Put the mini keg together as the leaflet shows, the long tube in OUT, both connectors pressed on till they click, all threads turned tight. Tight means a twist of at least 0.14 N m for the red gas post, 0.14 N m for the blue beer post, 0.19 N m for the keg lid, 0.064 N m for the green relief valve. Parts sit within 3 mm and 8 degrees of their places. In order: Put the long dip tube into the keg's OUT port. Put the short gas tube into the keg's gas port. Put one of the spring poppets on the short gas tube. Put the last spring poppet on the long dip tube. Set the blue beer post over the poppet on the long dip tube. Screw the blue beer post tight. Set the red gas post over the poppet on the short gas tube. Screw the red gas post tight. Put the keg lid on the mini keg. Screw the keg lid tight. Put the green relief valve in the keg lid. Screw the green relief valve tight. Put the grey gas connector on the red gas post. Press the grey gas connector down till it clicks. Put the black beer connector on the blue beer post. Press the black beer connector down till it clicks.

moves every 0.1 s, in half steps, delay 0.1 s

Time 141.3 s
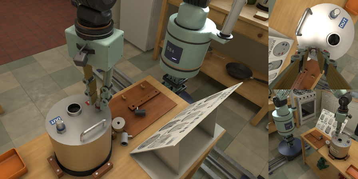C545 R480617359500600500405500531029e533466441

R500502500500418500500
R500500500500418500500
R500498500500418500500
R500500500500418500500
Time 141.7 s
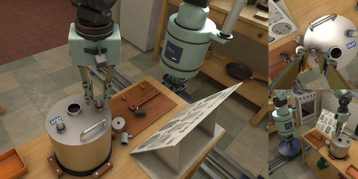C545 R480617359500600500405500470029e533466441

R500500500500418500500
R500500500500418500500
R500500500500418500500
R500500500500418500500
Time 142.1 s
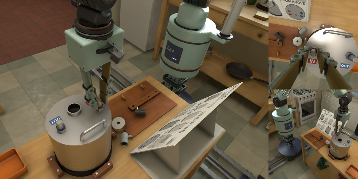C545 R480618359500600500440500420029e533467441

R500500500500418500500
R500500500500418500500
R500500500500440500500
R500500500500474500500
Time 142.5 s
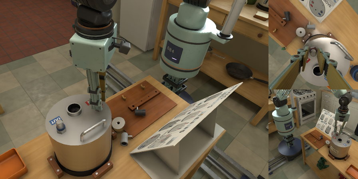C545 R480618359500600501488501401029e533467440

hold
R500500500500500500500
hold
R500500500500500500471
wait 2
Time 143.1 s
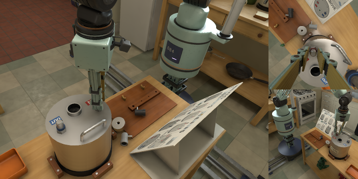C545 R480618359500600501494501400024e533467440

hold
hold
R500500500500522500500
R500500500500556500500
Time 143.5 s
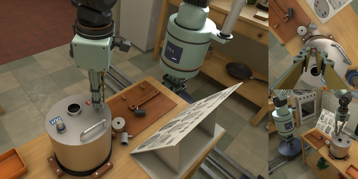C545 R480618359500600501494501400018e533467440

R500500500500576500500
R500500500500582500500
R500500500500582500500
R500500500500582500500
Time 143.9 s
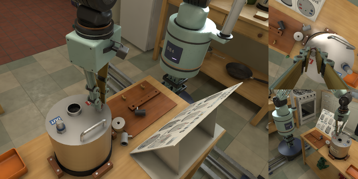C545 R480618359500600500440500420018e533467440

R500500500500582500500
R500500500500582500500
R500500500500582500500
R500500502500582500500
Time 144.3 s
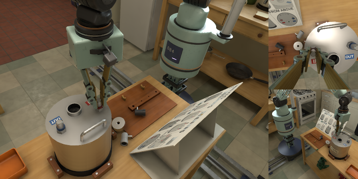C545 R480618359500600500405500469018e533467441

R500500502500582500500
R500500500500584500500
R500500500500582500500
R500500500500582500500
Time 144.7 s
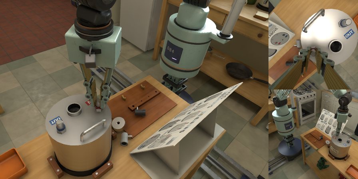C545 R480618359500600500403500523018e533467441

R500500500500582500500
R500500500502582500500
R500500500502582500500
R500500500500582500500
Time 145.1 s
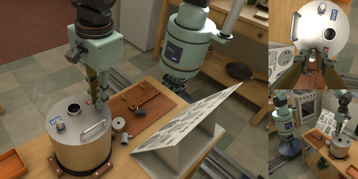C545 R480618359500600500440500580018e533467440

R502500500500582500500
R502500500500582500500
R500500500500582500500
R500500500500584500500
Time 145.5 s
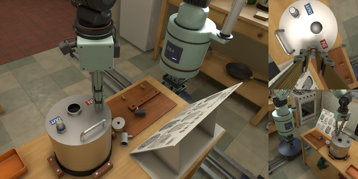C545 R480618359500600500497500600018e533467441

R500500500500582500500
R502500500500582500500
R502500500500582500500
R500500500500582500500
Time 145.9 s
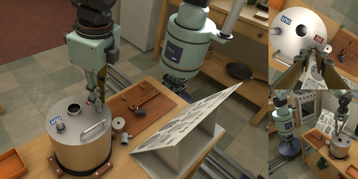C545 R480618359500600500556500583018e533466441

R500500500500582500500
R500500500500580500500
R500500500500568500500
R500500500500558500500
